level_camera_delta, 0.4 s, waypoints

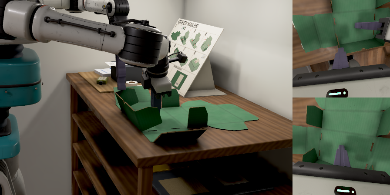R 44 414 1249, 2 93 38, 33 35 -88, 0. L -71 342 1322, 7 98 -19, 34 -20 -92, 0. Base. Camera 430, 1 27 96, 100 -3 0

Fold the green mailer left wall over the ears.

R498518499498500501500 L519500509501500500500 B500500500
